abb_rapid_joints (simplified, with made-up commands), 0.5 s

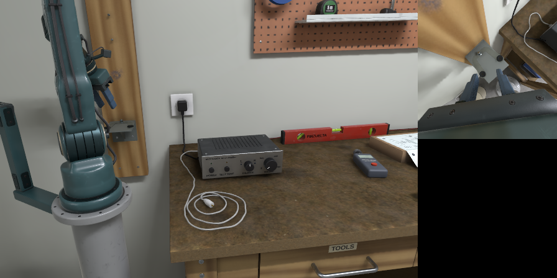R joints -58 -8 136 26 31 35, 252 194 1069, 47 4 -88, 8 -100 0, 40. Camera -396 -538 1271, 82 46 -34, 48 -88 -3
MoveAbsJ [-57.7,-8.3,136.1,26.3,31.3,35.0], v10, fine, tool0;
g_MoveTo 40.0;

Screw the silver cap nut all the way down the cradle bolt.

Stop;
